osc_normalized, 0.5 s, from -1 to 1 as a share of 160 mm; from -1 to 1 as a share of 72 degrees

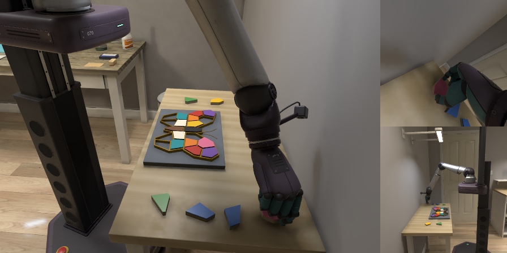R 659 -144 36, 0 0 -100, 66 -75 0, 27, tips 15 16 124, 15 74 126, 7 43 74, -10 40 66, -22 39 59. Base. Camera 614 -515 444, -31 78 -54, 93 38 2

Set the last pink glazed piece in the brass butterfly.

[-0.463, 0.551, 0.134, 0.001, -0.005, -0.221, 0.77, 0.006, 0.040, -0.003, 0.003, -0.044, -0.014, 0.000, 0.001, -0.036, 0.000, -0.001, -0.028, 0.002, 0.006, -0.029, 0.000, 0.000, 0.000]
